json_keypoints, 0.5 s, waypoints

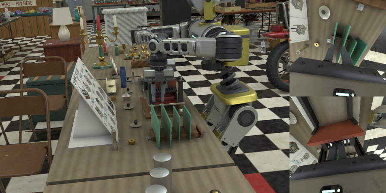R 273 66 127, 1 26 -97, -100 1 0, 7. L 334 296 150, 5 0 -100, -100 0 -5, 24. Base. Camera 506 1596 596, -9 -94 -32, -99 11 -6
{"right": {"points": [272.2, 35.5, 242.8, 286.6, 66.4, 126.9, 259.2, 66.5, 126.7]}, "left": {"points": [327.8, 296.3, 269.6, 311.8, 296.5, 148.6, 355.4, 296.4, 150.7]}, "base": [0.0, 0.0, 0.000]}

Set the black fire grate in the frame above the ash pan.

{"right": {"points": [272.2, 35.6, 232.9, 294.2, 66.5, 117.1, 251.7, 66.7, 116.9]}, "left": {"points": [327.7, 296.1, 269.6, 311.7, 296.6, 148.7, 355.3, 296.3, 150.8]}}
